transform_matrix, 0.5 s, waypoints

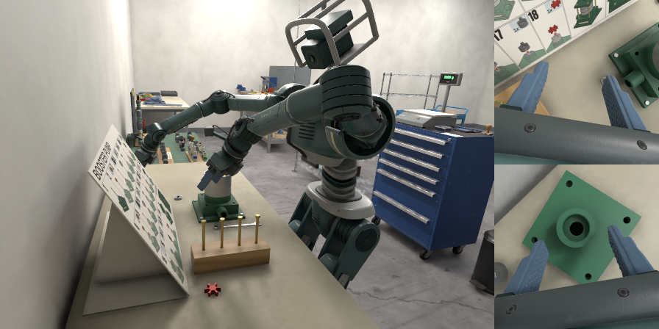R 660 -427 81, 44 -24 -87, -48 -88 0, 68. L 438 83 206, 42 -41 -81, -70 -72 0, 62. Base. Camera 596 924 523, -29 -91 -29, -96 29 4
right matrix: 0.759 -0.484 0.435 0.660 -0.419 -0.875 -0.243 -0.427 0.498 0.002 -0.867 0.081; gripper: 0.068
left matrix: 0.579 -0.699 0.420 0.438 -0.564 -0.715 -0.413 0.083 0.589 0.002 -0.808 0.206; gripper: 0.062
base: 0.000 0.000 0.000

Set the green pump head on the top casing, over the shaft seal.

right matrix: 0.758 -0.483 0.438 0.680 -0.417 -0.876 -0.244 -0.438 0.501 0.002 -0.865 0.046
